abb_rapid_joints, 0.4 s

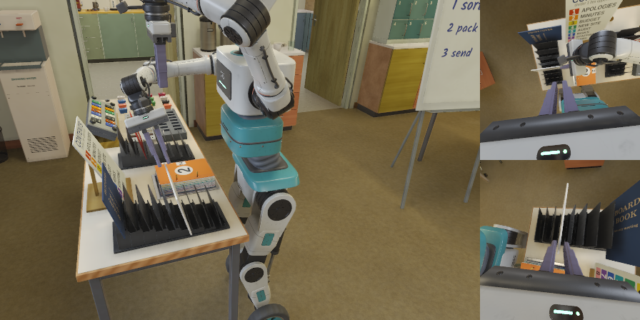R joints 85 6 -82 84 -76 78 -14, 380 132 1001, -25 38 -89, 97 6 -25, 18. L joints 150 31 -111 94 -40 101 -118, 361 146 1267, 0 1 -100, 6 -100 0, 14. Torso joints 399. Base. Camera 425 1107 1540, -26 -83 -49, -96 29 3
T_ROB_R: MoveAbsJ [84.9,5.6,-82.2,83.5,-76.4,78.1,-14.2], vmax, fine, tool0;
T_ROB_R: g_MoveTo 18.5;
T_ROB_L: MoveAbsJ [149.6,31.3,-110.9,94.4,-40.3,100.6,-118.3], vmax, fine, tool0;
T_ROB_L: g_MoveTo 13.7;
Set_torso [398.8];
Set_base [0.0,0.0,0.0];

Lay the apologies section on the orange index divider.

T_ROB_R: MoveAbsJ [81.8,5.9,-84.8,85.3,-79.5,74.8,-13.8], vmax, fine, tool0;
T_ROB_L: MoveAbsJ [149.6,31.3,-110.9,94.4,-40.3,100.5,-118.3], vmax, fine, tool0;
